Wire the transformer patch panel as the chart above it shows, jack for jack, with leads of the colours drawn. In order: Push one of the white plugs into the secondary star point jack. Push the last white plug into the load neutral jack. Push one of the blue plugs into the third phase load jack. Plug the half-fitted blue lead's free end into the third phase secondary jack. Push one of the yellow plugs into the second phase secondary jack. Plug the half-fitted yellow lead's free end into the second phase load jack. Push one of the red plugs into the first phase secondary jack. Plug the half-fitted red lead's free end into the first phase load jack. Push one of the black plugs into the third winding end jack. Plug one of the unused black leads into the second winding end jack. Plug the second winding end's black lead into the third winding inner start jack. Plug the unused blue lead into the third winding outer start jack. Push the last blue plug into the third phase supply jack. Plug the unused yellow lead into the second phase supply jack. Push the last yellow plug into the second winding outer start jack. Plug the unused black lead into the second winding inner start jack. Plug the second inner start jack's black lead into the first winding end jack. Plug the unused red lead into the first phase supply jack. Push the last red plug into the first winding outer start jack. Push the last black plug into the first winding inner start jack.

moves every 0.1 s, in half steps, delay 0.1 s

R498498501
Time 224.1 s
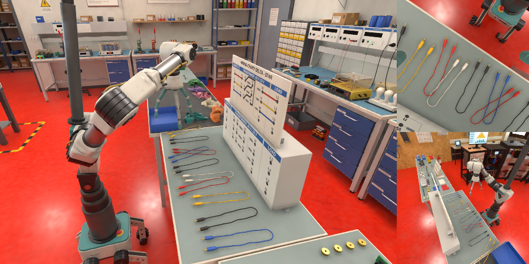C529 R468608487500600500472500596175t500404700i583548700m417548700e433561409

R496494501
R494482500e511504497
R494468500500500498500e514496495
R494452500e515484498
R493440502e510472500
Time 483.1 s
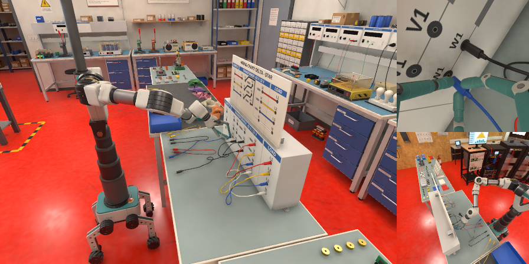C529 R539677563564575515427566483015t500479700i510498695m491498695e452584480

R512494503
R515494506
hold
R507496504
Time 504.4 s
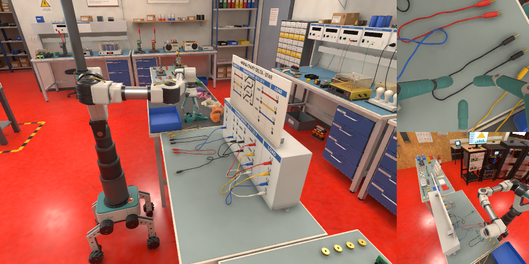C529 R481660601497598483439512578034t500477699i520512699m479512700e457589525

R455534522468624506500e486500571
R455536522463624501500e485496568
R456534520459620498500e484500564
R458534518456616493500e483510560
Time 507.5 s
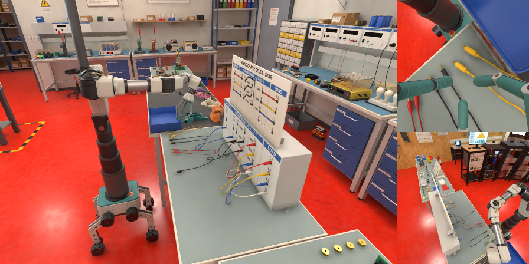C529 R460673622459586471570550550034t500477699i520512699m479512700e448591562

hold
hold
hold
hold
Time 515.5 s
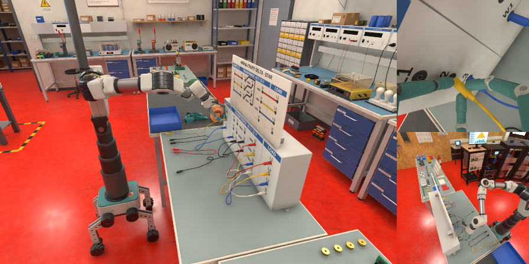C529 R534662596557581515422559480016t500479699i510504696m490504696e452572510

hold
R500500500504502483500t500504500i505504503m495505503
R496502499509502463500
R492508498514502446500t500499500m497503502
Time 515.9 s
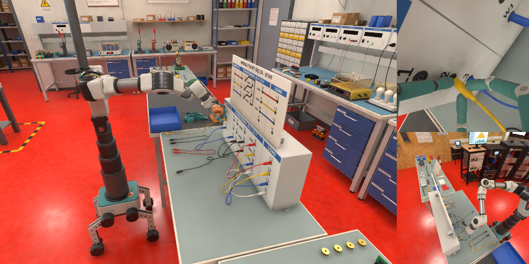C529 R534662596558580515423560480017t500480699i511506697m489506697e452572509

R486510499516502436500t500506498i491495497m510495497
R480510499517500430500t500515495i479488492m521488492
R473512500518500426500t500524490i470483485m532482484
R466514498520500427500t500495503i504505502m497503502
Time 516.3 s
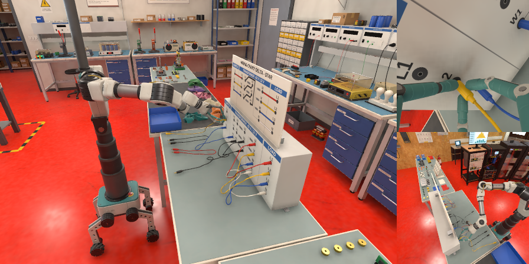C529 R535662596581556518445583486010t500489697i510504698m489505698e451586503

R457518498520500429500t500491505i506507503m496505502
R455516497518500436500t500490505i506508503m496505502
R459514498513500448500t500497501i503503501
R473510500509500465500t500501499i500499500m500500499
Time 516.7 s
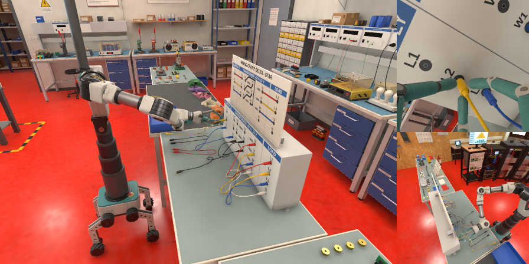C529 R531663595596519521481598496022t500482701i514509700m486509700e448604502

Rt500502499m501499499
Ri499499499
hold
hold
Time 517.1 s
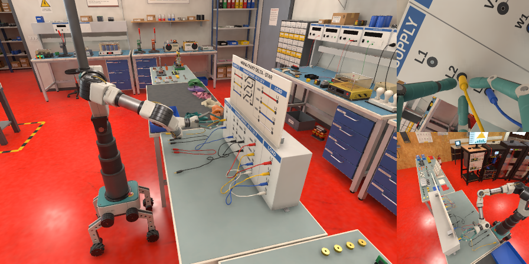C529 R528663595597504522496600499021t500483700i514508700m486509699e447611504

Rt500503500i498499500m502499500
Rt500506500i496498500m504497500
Ri496498500
Rt500506500i496498500m504498500
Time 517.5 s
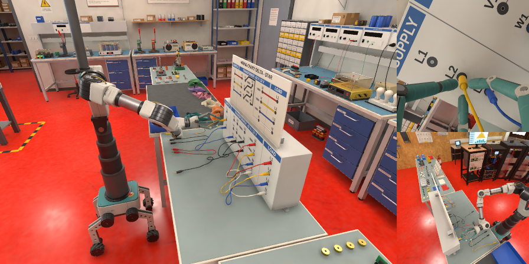C529 R528663595597504522496600499015t500487700i512507699m488507699e447611504

Rt500506500i496498500m504498500
Rt500506500i496498500m504498500
Rt500505500i496497500m504498500
Rt500503499i497498499m503498499
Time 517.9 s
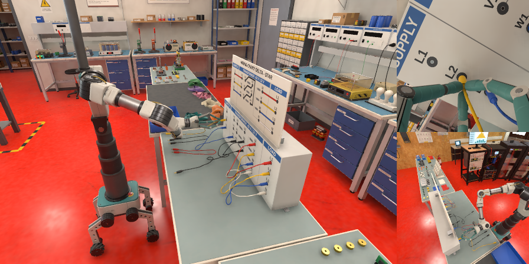C529 R528663595597504522496600499004t500494700i508505700m492505700e447611504

Rt500508496i491494496m509494496
Rt500512495i486491494m514491494
Rt500513495i485491493m515491493
hold
R499498504
R501494504
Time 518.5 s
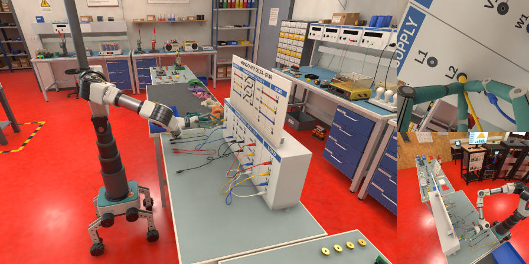C529 R528663595598504522496600499001t500496699i507505699m493504699e447611504

R505492503
R514490503
R519492505
R524494504
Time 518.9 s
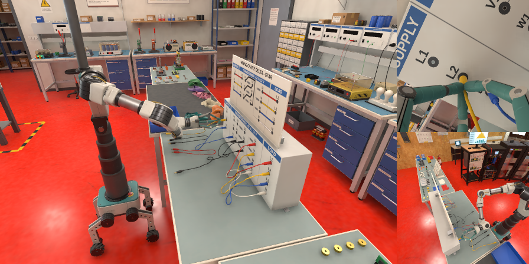C529 R529663595597504522496600499001t500496699i507505699m493504699e447611505

R528494505
R530496505m514495495
R534496504
R534496504
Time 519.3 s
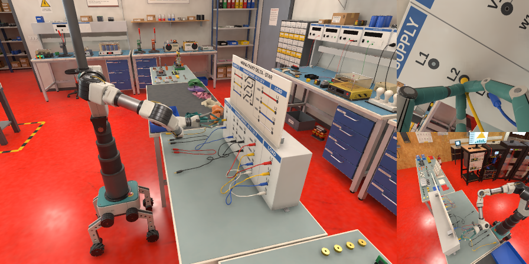C529 R530662595597504522496600499000t500499698i506502697m494500697e447611505

Ri487493496
hold
hold
R516498504t500508497i489496497m512498497
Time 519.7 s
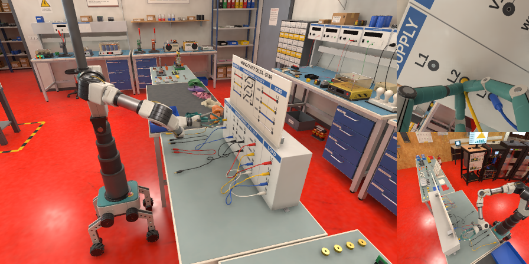C529 R531662595597504522496600499000t500497699i506501697m493499697e447611505

R506498501t500497499i499502500m502504500
R492496498t500484500i510508502m490510502
R477494494500500502500t500481501i514510503m487512503
R457488491499500504500i515511503m486512503
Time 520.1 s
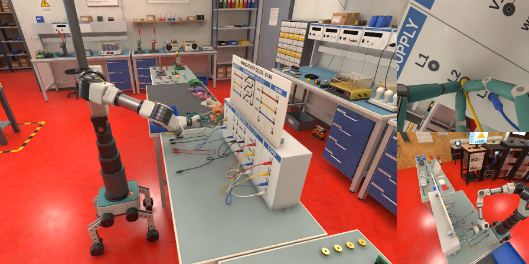C529 R531662595597504522496600499013t500486699i511506698m489505698e447611505

R437476486498500508500i507504501m494505501
R425458485496500517500i501501500m498501500e491466452
R419446486495500530500e492446442
R417438496497502553500e495426445
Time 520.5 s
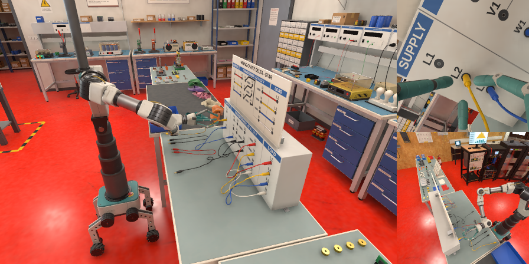C529 R522658593597511522489599498035t500477699i521512700m479512700e446609499

R415442510499504578500e497422454
R422454524501506593500e505412479
R430468534500508599500e512408501
R437482538501514601500e518414527
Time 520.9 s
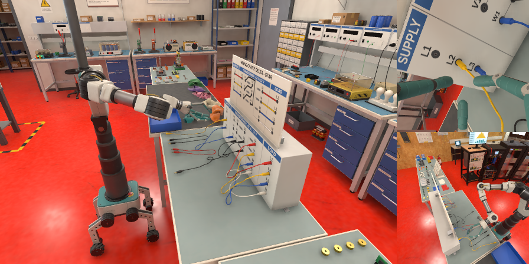C529 R509653594585549520450587499035t500477699i520512700m479512700e446596492

R444490544505524604500e521420547
R445496546509536605500
R445502548514554600500
R445506546516574593500
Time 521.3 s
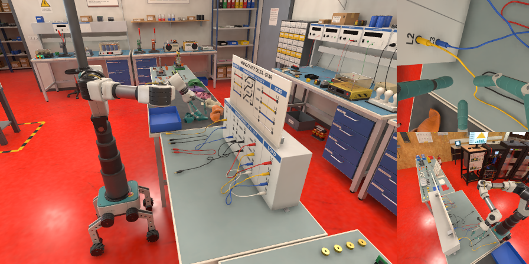C529 R499654599547587513412546512035t500477699i520512700m479512700e450583499

R448508545515592580500
R451512539509604570500e514506576
R454514536501610560500e511508573
R456516534495614552500e508508568
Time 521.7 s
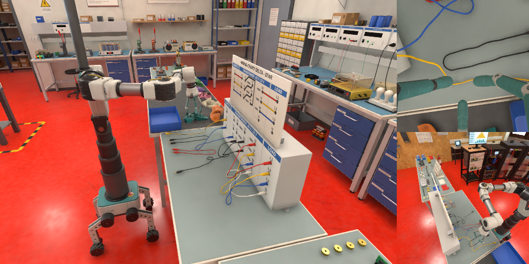C529 R488656606509599507419503559035t500477699i520512700m479512700e453582513

R459516533488616547500e507510570
R461516532482618541500e504512565
R464516530476618537500e504510567
R464516530471618534500e500510560
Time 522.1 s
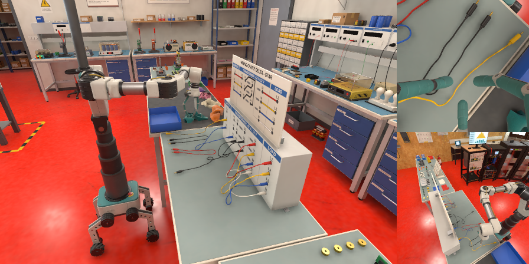C529 R480659611485599502473494596035t500477699i520512700m479512700e454583524

R464516528466616531500e499508562
R464516528460616527500e496506557
R464516528457616524500e498506559
R467516527453614521500e495506552
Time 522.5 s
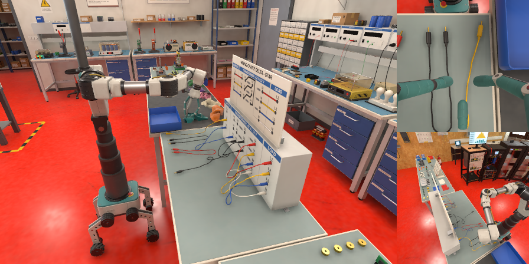C529 R474662615468595499537514592035t500477699i520512700m479512700e454584534

R467516527450612518500e495506554
R469516523449606516500e495506554
R470514521451594515500e493506546
R475512518458578512500e493506537
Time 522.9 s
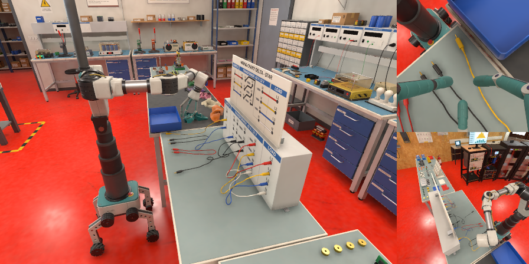C529 R468665619456590497579540546035t500477699i520512700m479512700e453584543

R480508514467558508500
R485504509476540504500
R492500506487524503500
hold
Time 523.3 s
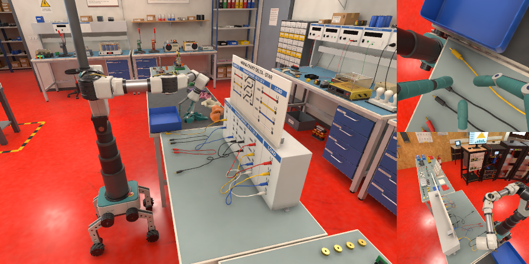C529 R465666621450587496586550510035t500477699i520512700m479512700e452585548

hold
hold
R494502500i499499500m501500500
R479514501500500502500t500503499i496497499m505498499
R463532501499502506500t500516495i480488493m520489493
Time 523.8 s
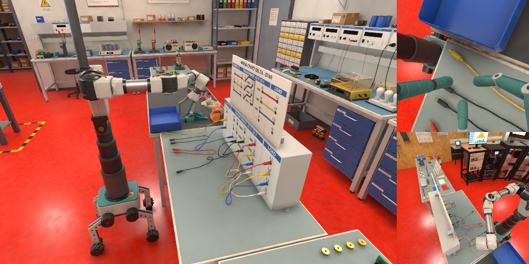C529 R465666622450586496586550507034t500477699i520512700m479512700e452585548

R444550501500504508500t500502500i497498499m503498499
R432562501500506510500t500511497i486492495m514491495
R426566500500508510500t500493503i510506504m491505504e501540480
R425568502499508512500e498542485
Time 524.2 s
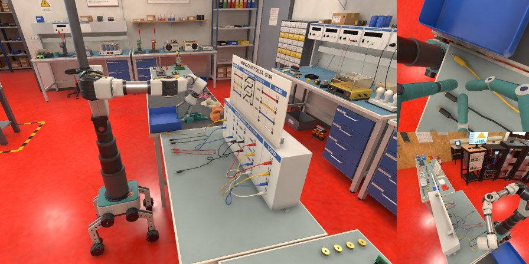C529 R457673622446584497584554505010t500486697i508505696m491505696e452589546

R429566503500506510500e497542489
R434566502500506510500e496544491
R440562501500504508500m499501500
R446560501500504508500
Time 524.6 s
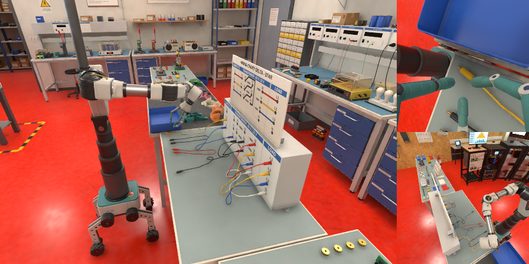C529 R446684622441581499581559502027t500480700i517510700m483510700e452596543

R460556502
R471552501
R481546501
R487538501
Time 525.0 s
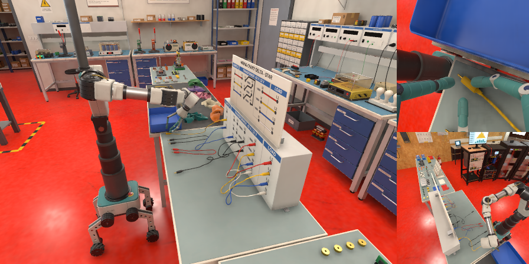C529 R439694622438579499579562501028t500480700i517510700m483510700e451602543

R494530500
R496524501
R498516501
hold
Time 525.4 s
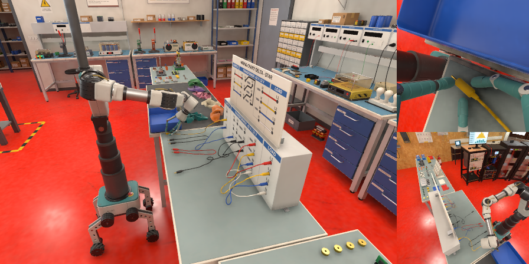C529 R437700622438579500579562500028t500480700i517510700m483510700e450606544

hold
hold
Ri489496501m512495501
Ri474487489m526487489
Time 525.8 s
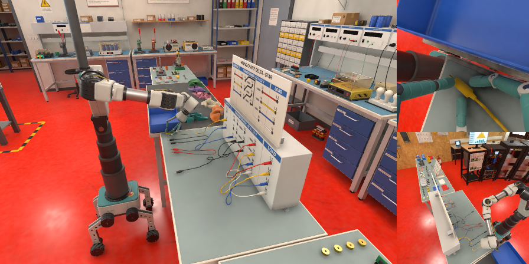C529 R438700622438579500579562500025t500480700i517507699m483507699e450606544

Ri478489490m521489490
Ri481496491m519496491
Rt500499500i483501494m518501494
Rt500498500i483501494
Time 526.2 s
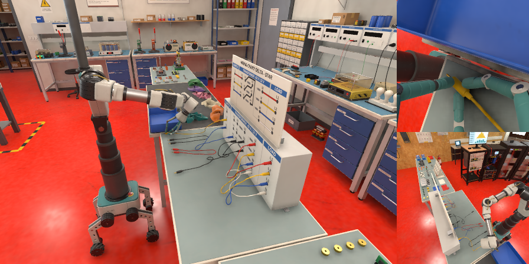C529 R437701622438579500579562500015t500479700i510500697m490500696e450607544

Rm517500494
hold
hold
R500478498503498497500
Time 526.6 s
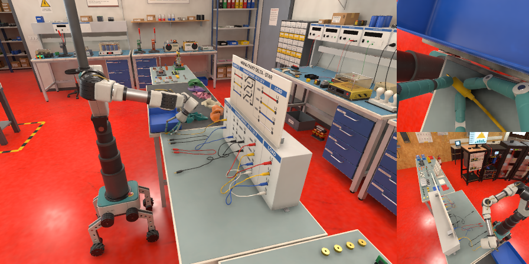C529 R437701622438579500579562500017t500477700i511502697m490501697e450607544

R506458493504496493500e511466480
R519436482510488484500e516444459
R530426470516480475500e519432441
R546420458524468463500
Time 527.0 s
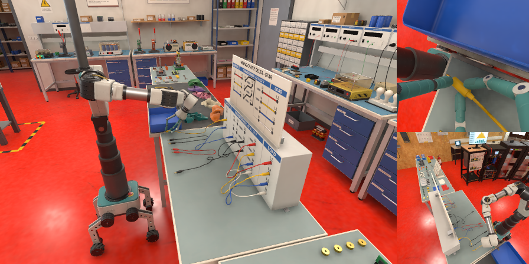C529 R439695620443582500582557506017t500477700i511502697m490501697e452602541

R559420445529458451500
R570422433529446441500
R579426425529436435500
R586430420524426430500e488428382
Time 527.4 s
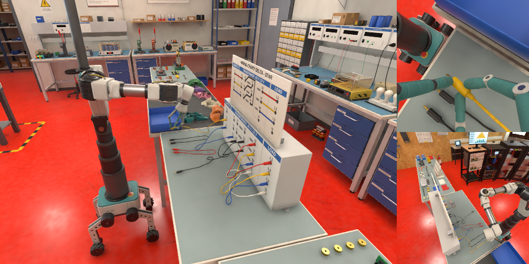C529 R451683611467594503589530534017t500477700i511502697m490501697e454589526

R591434416518418426500e480434382
R593440416512408429500e476448391
R591446418503400431500e472462396
R590454421493394438500e470472404
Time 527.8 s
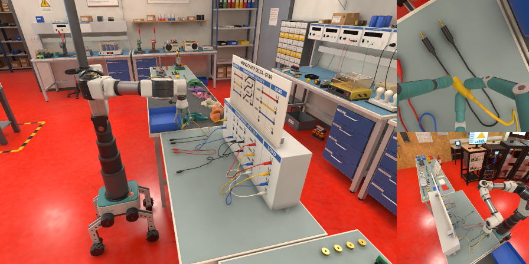C529 R469673597505600507567491573017t500477700i511502697m490501697e452578507

R587458425483390442500e468474414
R583462430474390448500e469476424
R579468433467390452500e469476433
R576472436459390457500e471476441
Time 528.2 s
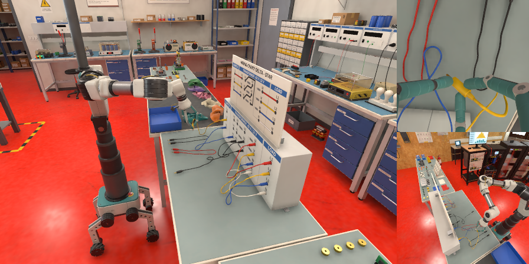C529 R486667585531594511508486599017t500477700i511502697m490501697e447573492

R573476438454390460500e472478448
R573478440451390463500e473486452
R572480442447392466500e475502452
R576482445442392467500e478514457
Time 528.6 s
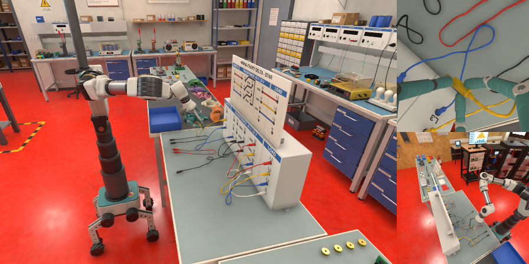C529 R499663575545589512449514584017t500477700i511502697m490501697e442570484

R580486446440394467500e480518464
R585488449440400468500e484516471
R587490456442408469500e488518474
R587494464449422473500e496514491
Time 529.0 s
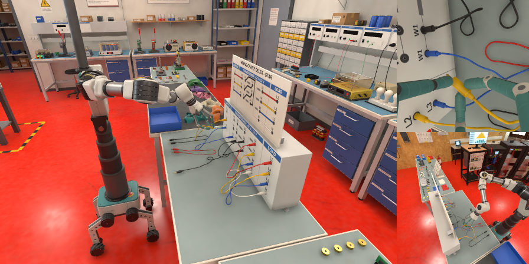C529 R513660566553584513418547533017t500477700i511502697m490501697e439571478

R583500473456436479500e502520499
R576504484467452484500e508522510
R567506494476466488500e512520517
R555508501485478492500
